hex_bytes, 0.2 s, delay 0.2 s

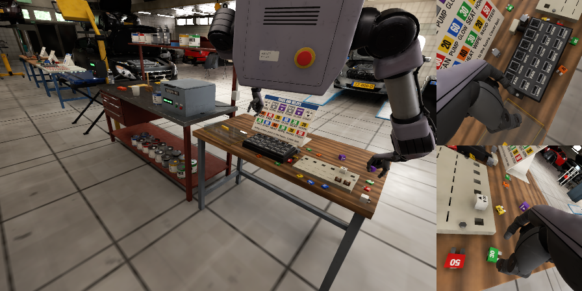R 820 566 862, 0 100 0, -22 0 98, 23, tips 15 20 124, 23 73 125, 5 43 75, -11 40 67, -27 38 60. L 238 414 1294, -51 82 -26, -81 -56 -17, 24, tips 15 -20 124, 23 -73 125, 5 -44 74, -11 -40 66, -27 -38 59. Base. Camera 631, 2 46 89, 100 -4 0

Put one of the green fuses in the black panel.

7F78148FE80680078DC21800800800800800800800800800800800800800800800800800800800800800C0F800800800800800800800800800800800800800800800800800800
